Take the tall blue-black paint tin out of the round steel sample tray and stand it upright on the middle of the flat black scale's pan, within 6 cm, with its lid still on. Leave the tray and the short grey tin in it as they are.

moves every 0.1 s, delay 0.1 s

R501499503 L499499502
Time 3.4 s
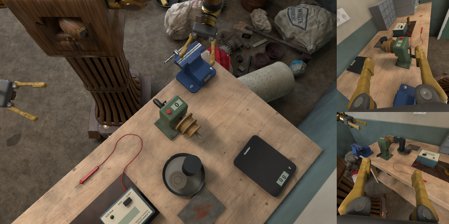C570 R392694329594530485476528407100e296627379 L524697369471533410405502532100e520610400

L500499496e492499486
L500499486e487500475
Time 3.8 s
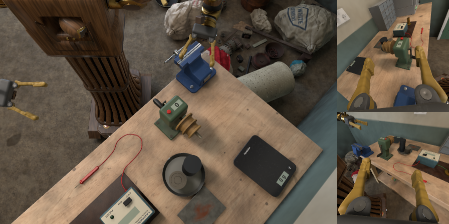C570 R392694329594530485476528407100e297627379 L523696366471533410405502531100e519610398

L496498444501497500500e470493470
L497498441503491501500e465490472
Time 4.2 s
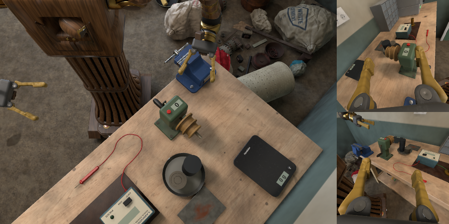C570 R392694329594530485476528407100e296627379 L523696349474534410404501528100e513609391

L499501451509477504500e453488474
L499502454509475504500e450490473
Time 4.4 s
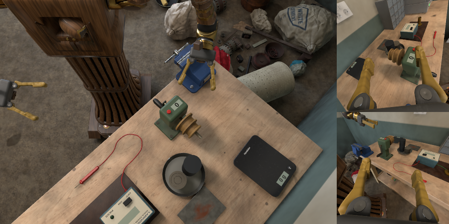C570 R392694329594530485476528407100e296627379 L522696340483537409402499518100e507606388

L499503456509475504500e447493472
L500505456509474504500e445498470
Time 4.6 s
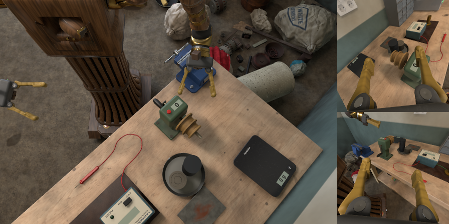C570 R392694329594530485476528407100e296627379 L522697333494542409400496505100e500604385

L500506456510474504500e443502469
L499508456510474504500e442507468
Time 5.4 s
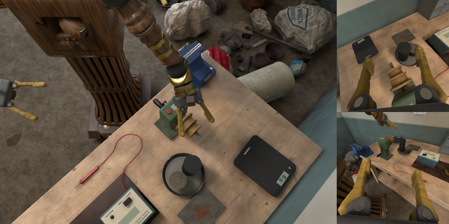C570 R392694329594530485476528407100e296627379 L522704305534560427412492453100e467607370

L497521461509474504500e464546467
L497523463509474504500e480545469
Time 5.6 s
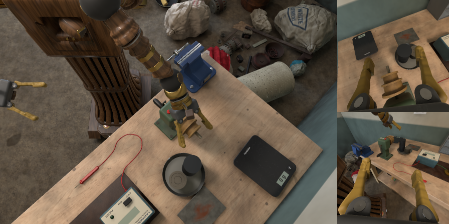C570 R392694329594530485476528407100e296627379 L522706300539563433418492444100e459612366

L497526465510474503500e496544469
L496528466510475503500e512544469
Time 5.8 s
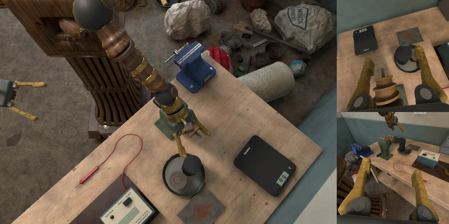C570 R392694329594530485476528407100e296627379 L521711292548569445429494430100e454617362

L498527470508477502500e523543470
L498525475507480502500e530541473
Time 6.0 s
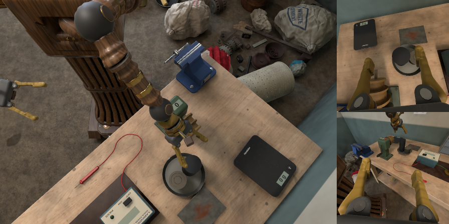C570 R392694329594530485476528407100e296627379 L521715287553572456439497421100e453622358

L499519484504486502500e528535478
hold
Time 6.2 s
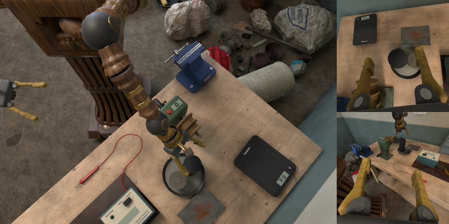C570 R392694329594530485476528407100e296627379 L521720282556575465447500415100e456627355

hold
L500501501500499500500
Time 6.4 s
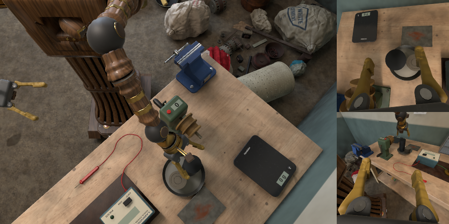C570 R392694329594530485476528407100e296627379 L521721281557575468451500413100e459630353

hold
hold
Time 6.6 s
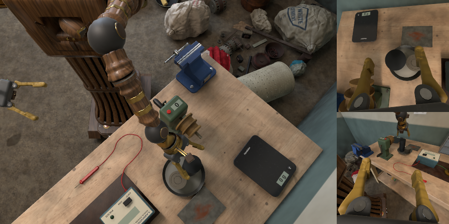C570 R392694329594530485476528407100e296627379 L521721281558575468452500412100e459630353

L499501502
L500507501
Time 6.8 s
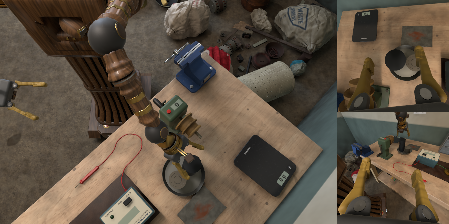C570 R392694329594530485476528407100e296627379 L521722281558575469452500412100e459630353

L502516501e516525487
L504530499e521534484
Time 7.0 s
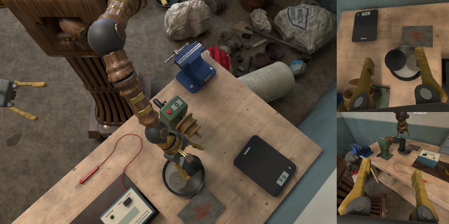C570 R392694329594530485476528407100e296627379 L521723281558575468452500412100e459631353

L506541498500501500500e525542482
L507546498e524549481
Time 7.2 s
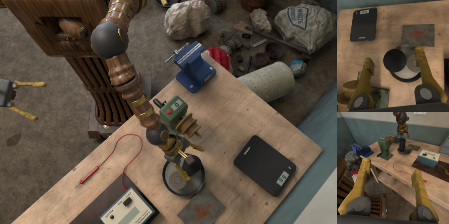C570 R392694329594530485476528407100e296627379 L521727280558576469452500412100e461633352

L507546499e523550483
L506539500e518547486
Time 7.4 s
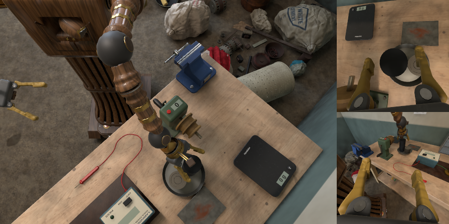C570 R392694329594530485476528407100e296627379 L523735279558576469452501412100e463638349

L504531500
L502520501
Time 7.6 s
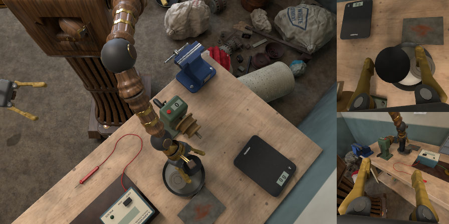C570 R392694329594530485476528407100e296627379 L524741279557576469452501412100e465643347

hold
hold
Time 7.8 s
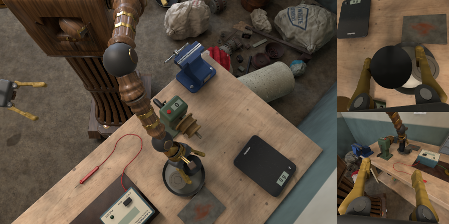C570 R392694329594530485476528407100e296627379 L524744278557576469452500412100e465647346

hold
hold
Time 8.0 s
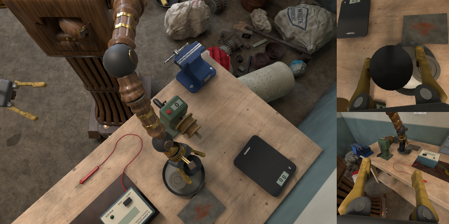C570 R392694329594530485476528407100e296627379 L525744279557576468452500412100e465648346

hold
hold
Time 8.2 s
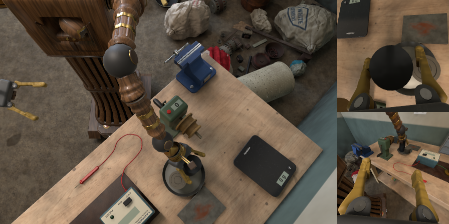C570 R392694329594530485476528407100e296627379 L525745279557575468452500413100e465648346

hold
L498499504
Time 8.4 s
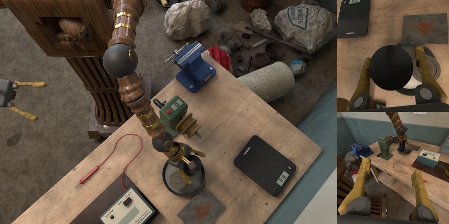C570 R392694329594530485476528407100e296627379 L525745279557575468452500413100e465648346

hold
hold
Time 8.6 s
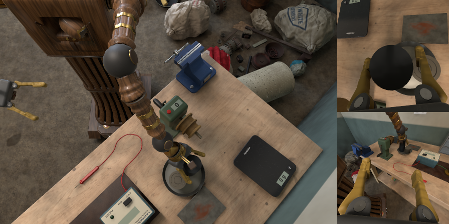C570 R392694329594530485476528407100e297627379 L525744279557576468452500413100e465648346

hold
hold
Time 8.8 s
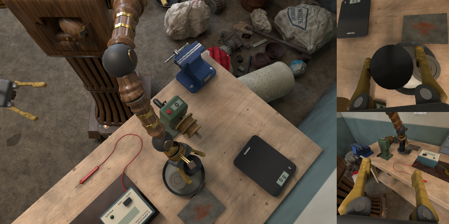C570 R392694329594530485476528407100e297627379 L525744279557575468452500413100e465648346

L499500503500501500460
L499500503500501500460
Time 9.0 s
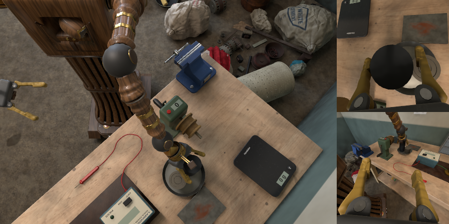C570 R392694329594530485476528407100e297627379 L525744279557575468452500413100e465648346

L499500503500500500460
L498500503500500500460
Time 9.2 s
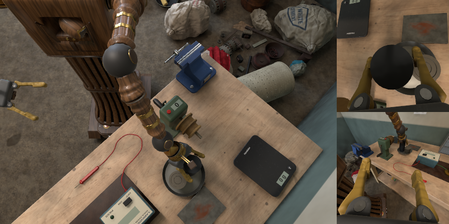C570 R392694329594530485476528407100e297627379 L525744279557576468451500413079e465648346

L498500503500500500460
L498500503500501500490
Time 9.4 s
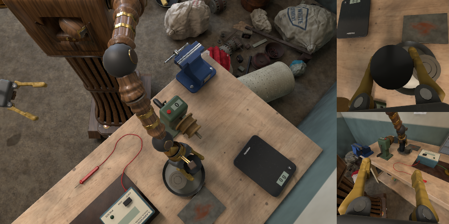C570 R392694329594530485476528407100e297627379 L525744279557576469452500413072e465648346

L498495503500501500490
L498485502500501500490
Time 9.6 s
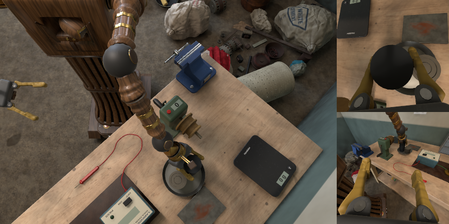C570 R392694329594530485476528407100e297627379 L525744279557576468451501413072e465648346

L501470502
L504454502500502500500
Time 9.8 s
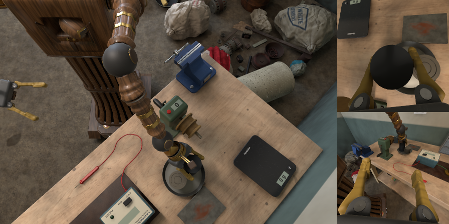C570 R392694329594530485476528407100e296627379 L525744279557576468451501413072e465647347

L515447505500503500500
L533450507500505500500
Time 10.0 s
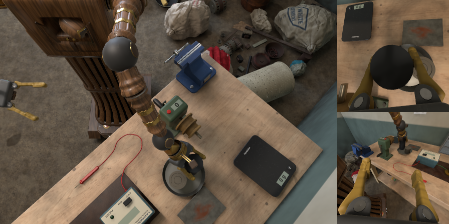C570 R392694329594530485476528407100e296627379 L525736279557576468450501413072e466642348

L551462510500507500500
L565477511499508500500
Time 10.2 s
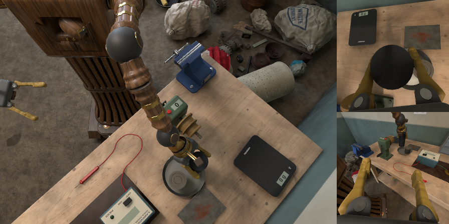C570 R392694329594530485476528407100e297627379 L530728279556576467448501414072e470635350

L572488513499508500500
L575494513499508500500
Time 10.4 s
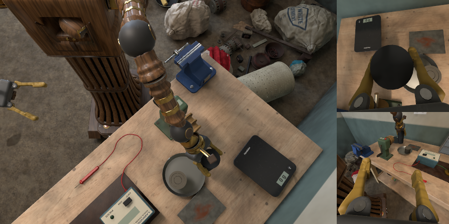C570 R392694329594530485476528407100e297627379 L541725281555576464445500417072e478632353

L576496513500509500500e580525517
L576496513500509500500e582532523
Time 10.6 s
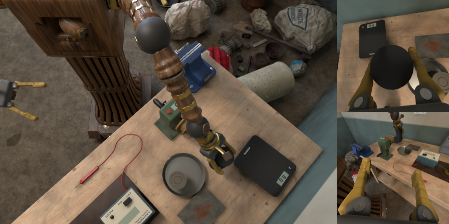C570 R392694329594530485476528407100e296627379 L553724282553576462441500419072e489632355

L576496513499509500500
L575495514499508500500
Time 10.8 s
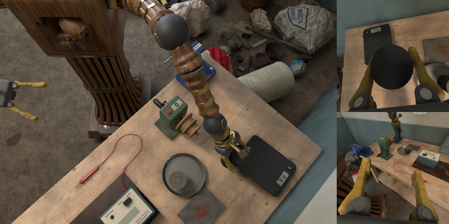C570 R392694329594530485476528407100e296627379 L564724283551576460438501422072e500634359

L574498515499508500500
L570504515499507500500
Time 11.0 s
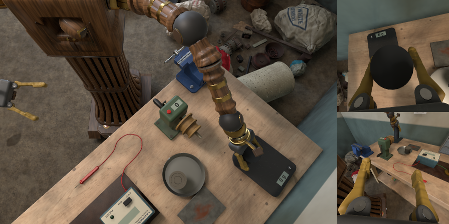C570 R392694329594530485476528407100e296627379 L576724284549576458434500425072e513638365

L559512516499506500500
L541518515
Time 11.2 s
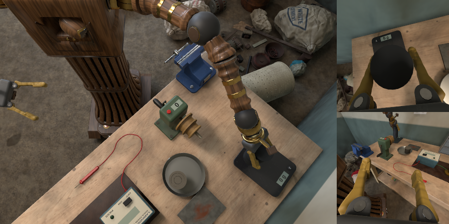C570 R392694329594530485476528407100e296627379 L587726285547577456431500428072e523645371

L522517513499502499500
L507510510
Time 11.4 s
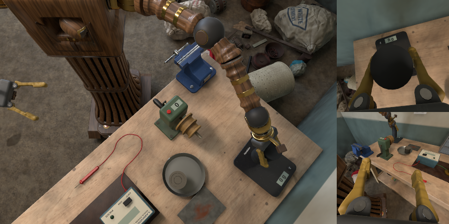C570 R392694329594530485476528407100e296627379 L594729287546577455430500429072e529655374

hold
hold
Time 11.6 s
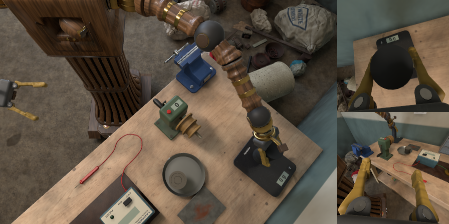C570 R392694329594530485476528407100e296627379 L596732288546576454429500429072e530659374

hold
hold
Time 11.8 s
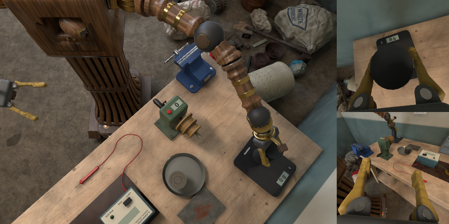C570 R392694329594530485476528407100e296627379 L596732288546576454429500429072e530660374

hold
hold
